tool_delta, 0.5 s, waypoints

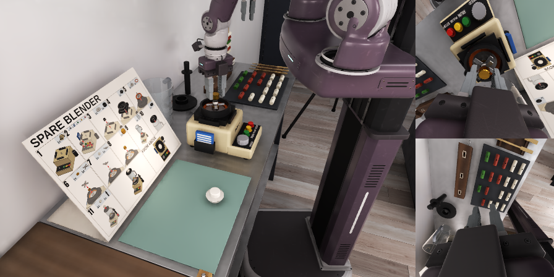R 159 319 1288, 0 100 0, 99 0 11, 22. L 22 449 871, 0 100 0, -87 0 -49, 33. Base. Camera 632, 0 58 81, 100 1 0

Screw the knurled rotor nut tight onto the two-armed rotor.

R500500500500500500500 L500500500500500490467 B500500500
